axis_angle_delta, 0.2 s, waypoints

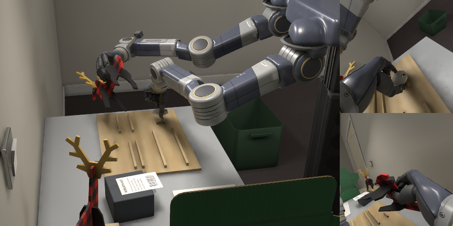R 666 -4 1045, -25 88 -41, 76 44 48, 0, tips 15 38 124, 25 54 125, 4 52 126, -12 51 121, -27 50 108. L 505 -42 897, 2 -1 -100, -26 96 -1, 24, tips 15 -19 124, 14 -73 125, 6 -44 64, -10 -42 56, -22 -41 51. Base. Camera 385 1457 1662, 5 -89 -46, -100 -6 1

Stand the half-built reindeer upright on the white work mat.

right position: 0.1 0.6 0.2; rotation: 0.05 -0.97 -0.24 4.1; gripper: 0.0; thumb: 0.3 2.9 -1.4; index: -0.5 -1.6 -0.7; middle: 0.1 -0.8 -0.4; ring: 0.0 -0.3 -0.2; little: 0.0 0.0 0.0
left position: -0.6 1.2 3.1; rotation: -0.32 -0.93 0.18 5.4; gripper: 1.0; thumb: 0.1 -1.6 -0.3; index: 0.2 1.6 -0.3; middle: 0.0 0.0 0.0; ring: -0.1 -0.2 -0.1; little: 0.0 -0.1 0.0
base: 0.0 -0.1 0.0
